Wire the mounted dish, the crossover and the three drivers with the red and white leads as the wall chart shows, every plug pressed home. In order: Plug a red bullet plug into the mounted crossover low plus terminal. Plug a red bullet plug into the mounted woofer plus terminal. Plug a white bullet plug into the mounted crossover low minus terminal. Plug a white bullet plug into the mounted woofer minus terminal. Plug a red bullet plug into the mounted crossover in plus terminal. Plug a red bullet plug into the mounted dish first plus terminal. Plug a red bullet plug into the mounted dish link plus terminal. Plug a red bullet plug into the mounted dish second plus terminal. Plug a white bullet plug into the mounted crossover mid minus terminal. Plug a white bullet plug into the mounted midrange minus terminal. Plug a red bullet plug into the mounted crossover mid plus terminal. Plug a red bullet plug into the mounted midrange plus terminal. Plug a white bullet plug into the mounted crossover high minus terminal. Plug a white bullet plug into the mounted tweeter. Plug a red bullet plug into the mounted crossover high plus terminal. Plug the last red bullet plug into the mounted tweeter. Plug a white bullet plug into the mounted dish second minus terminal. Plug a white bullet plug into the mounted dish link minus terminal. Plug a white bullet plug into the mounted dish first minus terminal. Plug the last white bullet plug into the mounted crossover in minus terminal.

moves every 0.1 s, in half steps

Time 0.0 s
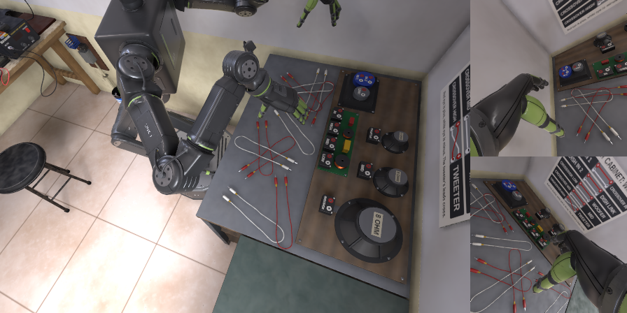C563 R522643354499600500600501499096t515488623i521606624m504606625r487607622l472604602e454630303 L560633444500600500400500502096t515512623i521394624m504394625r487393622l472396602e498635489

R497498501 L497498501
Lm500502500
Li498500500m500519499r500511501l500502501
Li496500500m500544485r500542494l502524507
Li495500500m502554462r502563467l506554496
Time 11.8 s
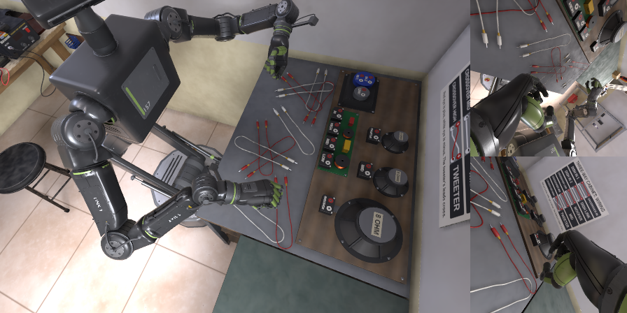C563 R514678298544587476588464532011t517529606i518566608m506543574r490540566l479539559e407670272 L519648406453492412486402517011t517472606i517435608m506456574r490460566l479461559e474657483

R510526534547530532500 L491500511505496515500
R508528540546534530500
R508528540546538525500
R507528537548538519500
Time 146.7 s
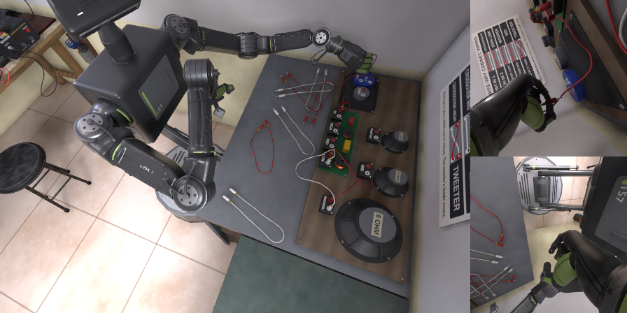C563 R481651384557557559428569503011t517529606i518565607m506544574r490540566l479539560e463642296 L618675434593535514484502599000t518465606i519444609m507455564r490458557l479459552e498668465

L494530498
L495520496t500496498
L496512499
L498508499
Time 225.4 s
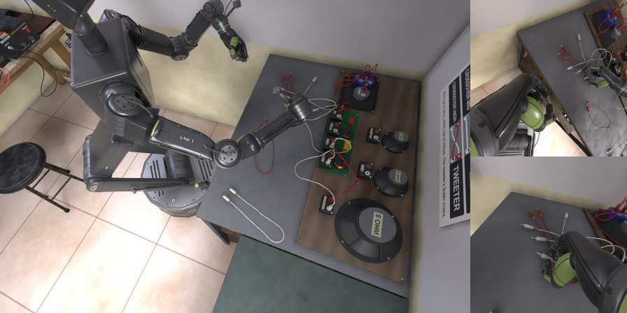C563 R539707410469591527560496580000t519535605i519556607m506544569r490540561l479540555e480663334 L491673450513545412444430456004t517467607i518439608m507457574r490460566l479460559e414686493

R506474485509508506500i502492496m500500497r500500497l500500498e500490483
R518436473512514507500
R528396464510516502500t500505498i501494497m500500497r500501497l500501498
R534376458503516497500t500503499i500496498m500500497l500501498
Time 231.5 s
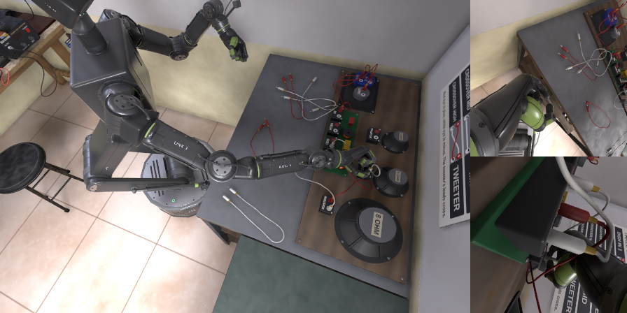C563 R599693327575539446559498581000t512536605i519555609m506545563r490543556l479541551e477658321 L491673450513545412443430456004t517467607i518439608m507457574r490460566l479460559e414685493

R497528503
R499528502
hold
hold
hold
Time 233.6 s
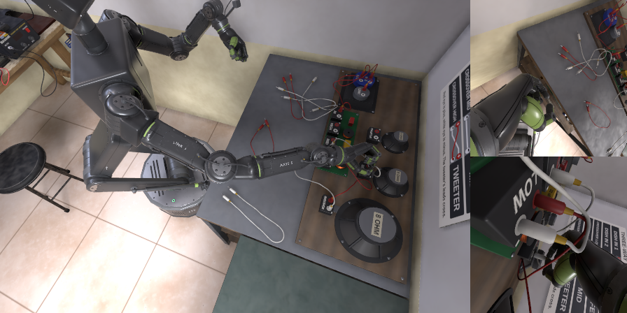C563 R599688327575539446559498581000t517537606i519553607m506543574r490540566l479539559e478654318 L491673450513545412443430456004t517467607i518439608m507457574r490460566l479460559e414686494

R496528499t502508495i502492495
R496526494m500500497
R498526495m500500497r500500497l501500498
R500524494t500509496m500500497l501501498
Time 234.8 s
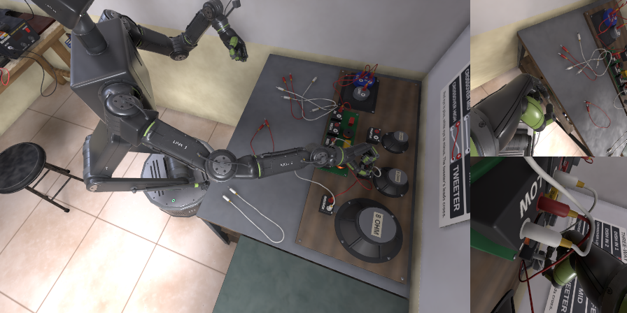C563 R599689328575540447559498581000t517536606i520551607m506544563r490541557l478541552e478655319 L491673450513545412443430456004t517467607i518439608m507457574r490460566l479460559e414686493

hold
Rr500501499l500501499
R499518497t502510495i502492495
R498508499t502507496i501496497m500500502r500500501l500499501
R497496501t501501499i499504500m500499507r500499504l501498505
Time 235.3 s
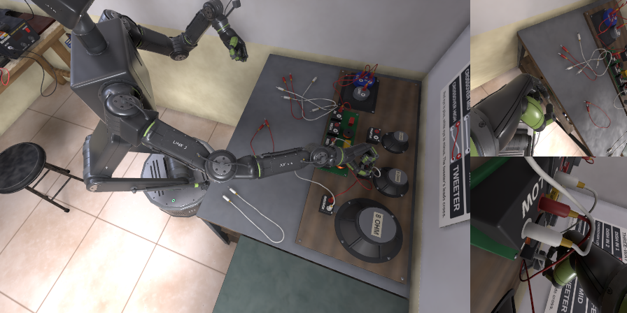C563 R599689327574540446559499581000t517536606i519552607m506545563r490542556l478542551e478655318 L491673450513545412444430456004t517467607i518439608m507457574r490460566l479460559e414686493

R497494503t501497500i499509501r500498508l501498507
R494492504t501496501i499509501m500500509r500499505l500499504
R485482511t500495501
R475470518t500498500m500500503r500500502l500500502
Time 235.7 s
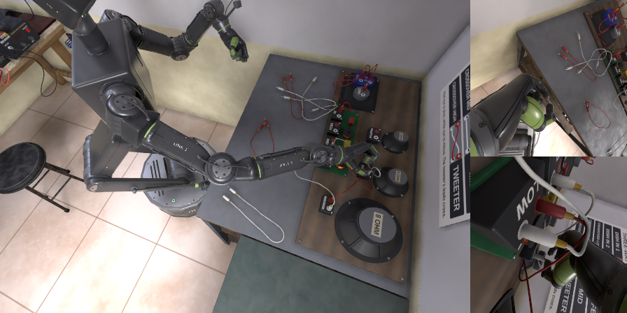C563 R598688328574540446559499581005t518533607i518561608m506544573r490540563l478540557e477655316 L491673449513546412444430456004t517467607i518439608m507457574r490460566l479460559e414686494

R474462517m500500501
R474452516502502501500r500500502
R467438519520510510500r500500502
R454428529542520519500t500496500i499504500
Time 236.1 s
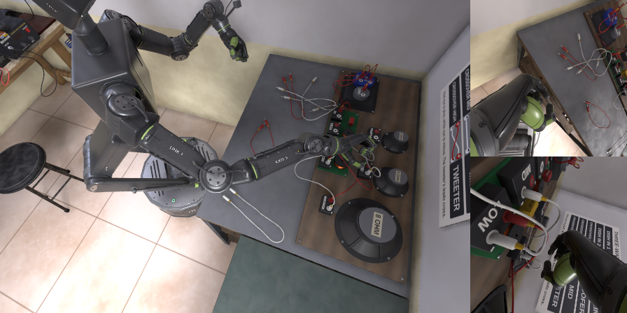C563 R592678332571545446561497579005t517532606i518562608m506544574r490540565l478540559e474653310 L491673449513546412444430456004t517467607i518439608m507457574r490460566l479460559e414686494

R435436543551524523500
R417456551551524523500
R403478558550524525500
R395492561549524524500
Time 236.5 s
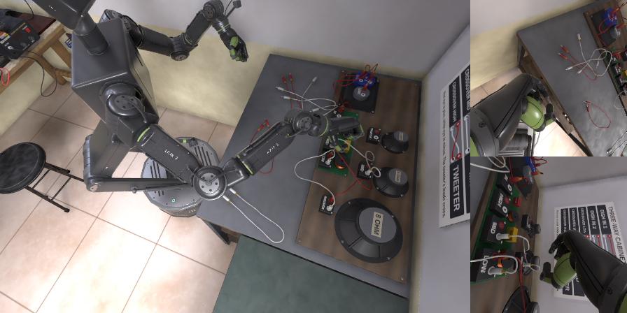C563 R575670343553574458576481562011t517529606i517565608m506544574r490540566l478540559e471651305 L491673450513545412444430456004t517467607i518439608m507457574r490460566l479460559e414686494

R392506564547522523500
R392516564545522522500
R393524562543522522500e481514484
R393530562543522522500
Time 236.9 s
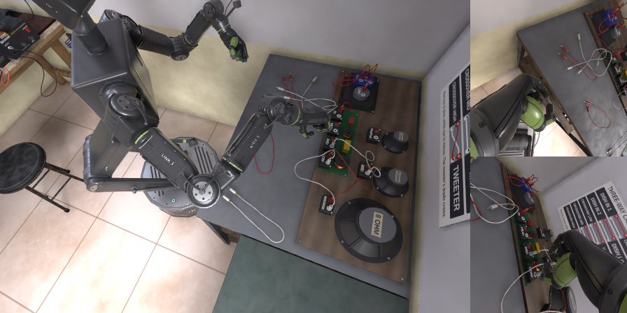C563 R552673356535591478588477542011t517529606i517566608m506544574r490540566l478540559e466654301 L491673450513546412444430456004t517467607i518439608m507457574r490460566l479460559e414686494

R395536561545520522500
R398540560545520522500
R402542555545522522500
R405544552547522523500
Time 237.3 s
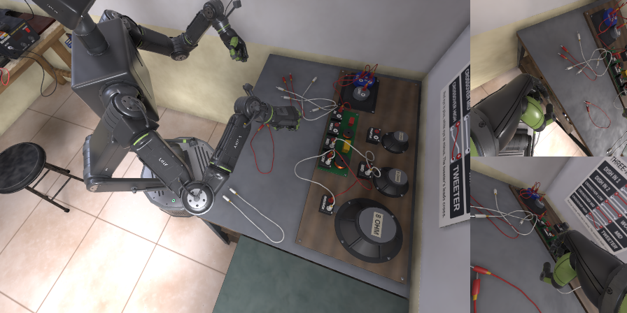C563 R530682370519598505596480520011t517529606i517566608m506544574r490540566l478540559e461660298 L491673450513546412444430456004t517467607i518439608m507457574r490460566l479460559e414686494

R419546545549524524500
R431544537549524524500
R453532524537518519500
R476518512525510512500
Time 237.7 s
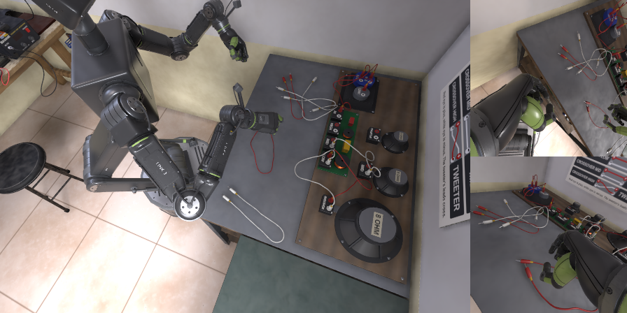C563 R515690378507594535600493499011t517529606i517566608m506544574r490540566l478540559e453666295 L491673449513546412444430456004t517467607i518439608m507457574r490460566l479460559e414686493

R491506505512506507500
R495502502506502502500
hold
R497498501500500500500
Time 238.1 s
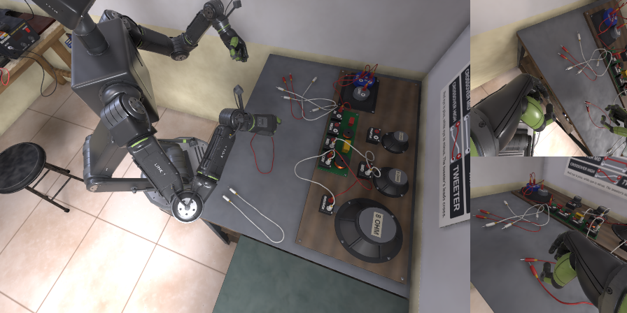C563 R514692379505591540600496496011t517529606i517566608m506544574r490540566l478540559e452667294 L491674450513546412444430456004t517467607i518439608m507457574r490460566l479460559e414686493

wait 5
R498498499
hold
hold
hold
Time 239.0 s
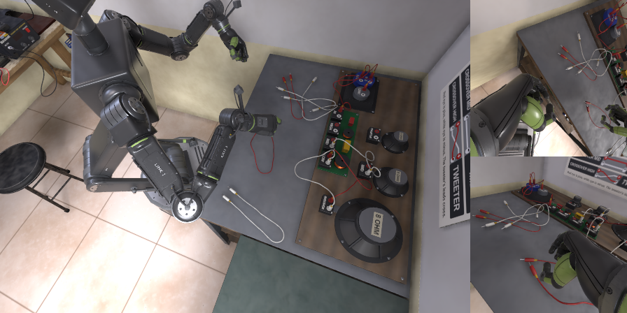C563 R514692379505591540600496496011t517529606i517566608m506544574r490540566l478540559e452667294 L491673450513546412444430456004t517467607i518439608m507457574r490460566l479460559e414686493

R504512523499480502500t500505500i501495500
R510528545500462504500
R513536553500456504500i501495500
R512536550500456504500i500494500
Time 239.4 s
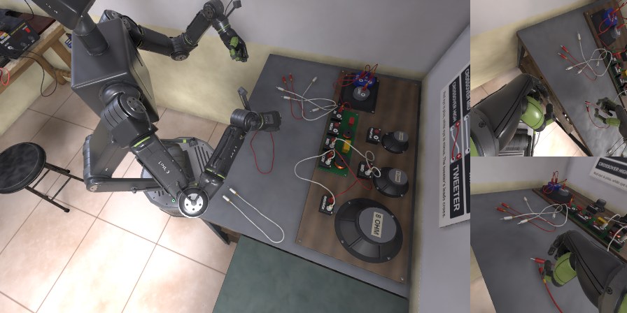C563 R516698388491591540598500522004t517533606i518560608m506544574r490540566l478540559e455669298 L491674450513546412444430456004t517467607i518439608m507457574r490460566l479460559e414686493

R504534532499472502500t500501500i500495500
R499530513t500502500i500494500
R497526501t500503500i501494499
R498520499500500500500t500503500i501495499
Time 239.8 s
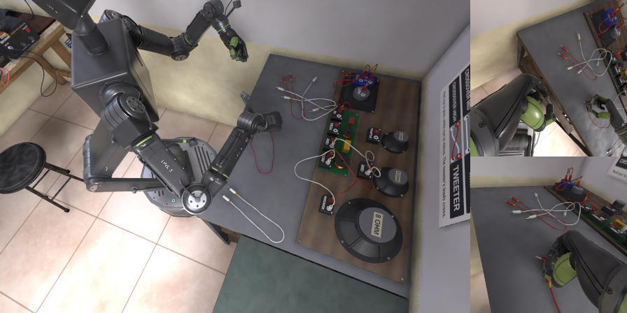C563 R516704390488591539595500530000t518536606i519553608m506543574r490540566l478540559e456671301 L491673449513546412444430456004t517467607i518439608m507457574r490460566l479460559e414686494

R498512499t500503500
R497510501i500499500
R492510514t499502501
R490510526t499502501
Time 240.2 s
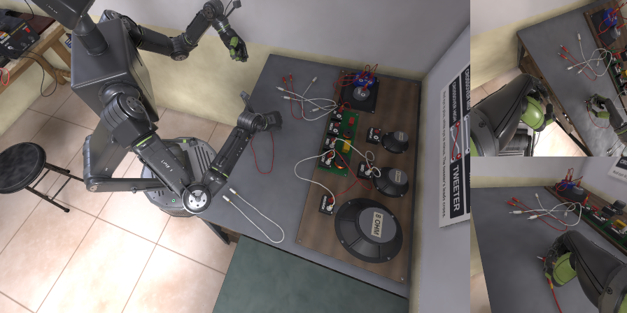C563 R516704392488591539595500530000t518540604i519553608m506544574r490540566l478540559e456672302 L491673449513546412444430456004t517467607i518439608m507457574r490460566l479460559e414686493

R484510534t500502502
R483508536
R483508536t500501503i500499500e508512523
R489500532t499495501i499504499
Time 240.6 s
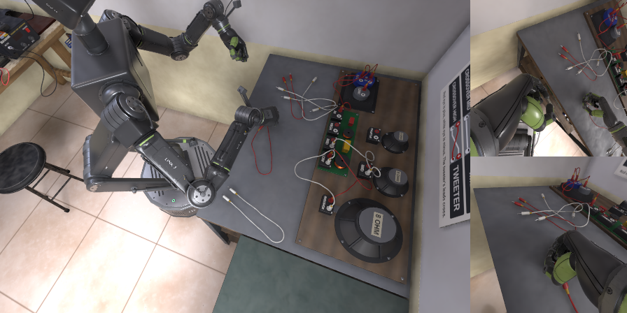C563 R513706399487591539595501530000t518541606i519554609m506544574r490540566l478540559e458675307 L491673450513545412444430456004t517467607i518439608m507457574r490460566l479460559e414686493

R493496519
R497490501t500494500i500505499
R498482495t500491501i499509500
R500474496
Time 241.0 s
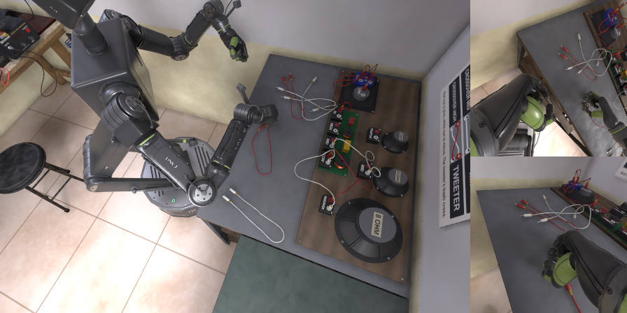C563 R513704400487591539595500530006t517532607i518562608m506544574r490540566l478540559e459675308 L491673450513546412444430456004t517467607i518439608m507457574r490460566l479460559e414686493

R504468484
R508466469t500498499
R509466461
R509464461
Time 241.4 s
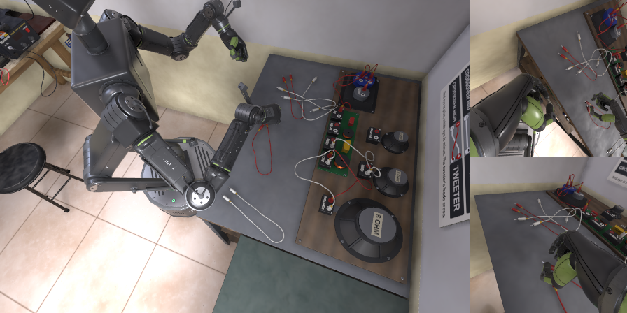C563 R515697393487591539595500530011t517529606i518565608m506544574r490540566l478540559e459671304 L491673450513545412444430456004t517467607i518439608m507457574r490460566l479460559e414686493

R510466465
R508470469
R506480479
R502488490
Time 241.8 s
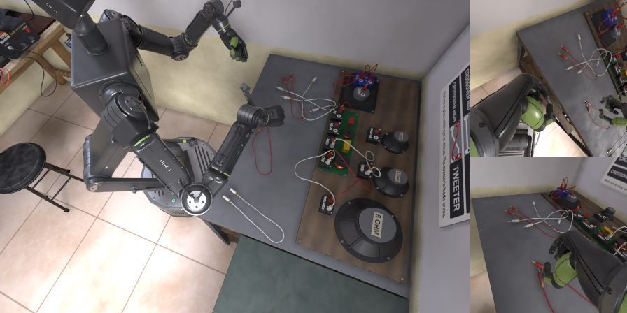C563 R517692387487591539595500530011t517529606i518565608m506544574r490540566l478540559e458666300 L491673450513546412444430456004t517467607i518439608m507457574r490460566l479460559e414686493

hold
hold
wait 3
R494510504501518498500
R491522507501536498500
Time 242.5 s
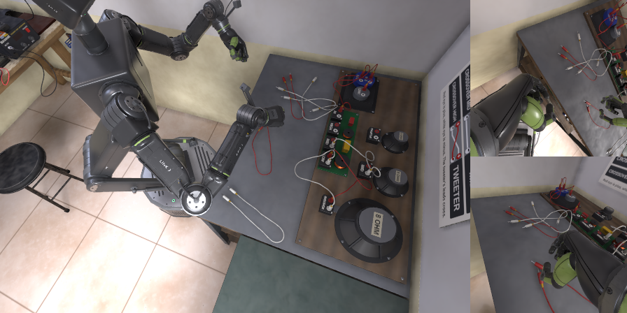C563 R517693388490591539597500526011t517529606i518565608m506544574r490540566l478540559e458667300 L491673450513546412444430456004t517467607i518439608m507457574r490460566l479460559e414686493

R489528511499542497500
R491526511500542496500
R489526511500544496500
R489526511501540498500
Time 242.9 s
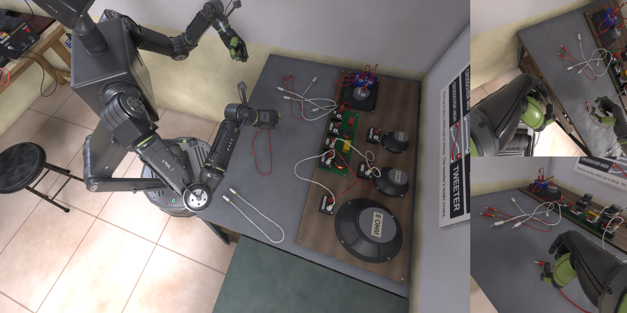C563 R516699390504591540600498494011t517529606i518565608m506544574r490540566l478540559e456675305 L491673450513546412444430456004t517467607i518439608m507457574r490460566l479460559e414686493

R493530508501526498500
R496532505
R497528501
R497524501t500505500i500495500
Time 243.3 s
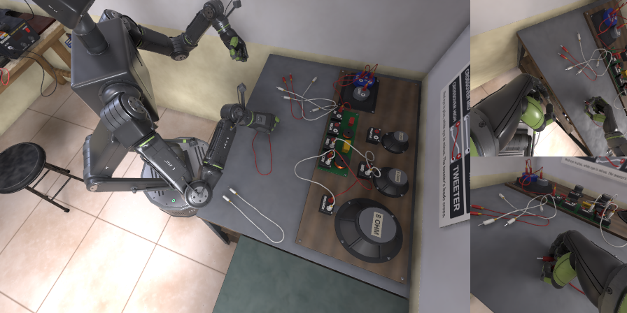C563 R515705391510591540598497483011t517529606i518565608m506544574r490540566l478540559e453680308 L491673450513546412444430456004t517467607i518439608m507457574r490460566l479460559e414686493

R497514501
R498512499i501495500e501498498
Ri501495500
Ri500495500
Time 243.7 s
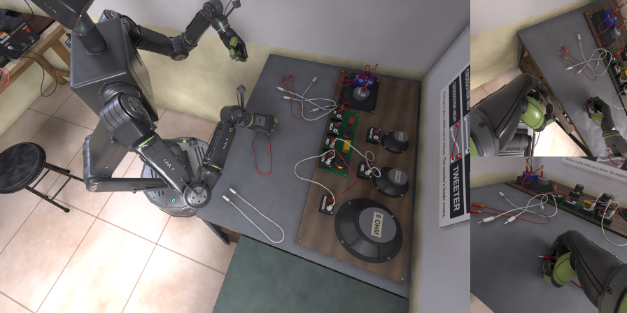C563 R515706391510591540598496483004t519533605i518560608m506544574r490540566l478540559e453680308 L491673450513545412444430456004t517467607i518439608m507457574r490460566l479460559e414686493

Rt499498501i500499499
Rt499501500i500498498m500500499r500500498l501500499
Rt500504498i501495497m500500497r500500497l501500497
Rt500507498i502492497r500500497
